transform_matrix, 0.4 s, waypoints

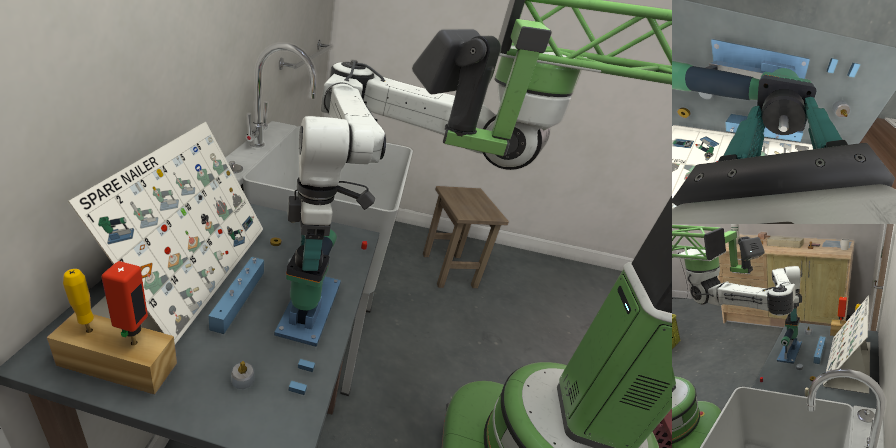R 652 272 185, 2 0 -100, -41 91 -1, 52. Base. Camera 465 900 657, 19 -83 -52, -95 -29 11
matrix: -0.913 -0.408 0.015 0.652 -0.408 0.913 -0.004 0.272 -0.012 -0.010 -1.000 0.185; gripper: 0.052
base: 0.000 0.000 0.000

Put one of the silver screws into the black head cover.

matrix: -0.913 -0.409 0.014 0.652 -0.409 0.913 -0.001 0.272 -0.012 -0.006 -1.000 0.188; gripper: 0.066
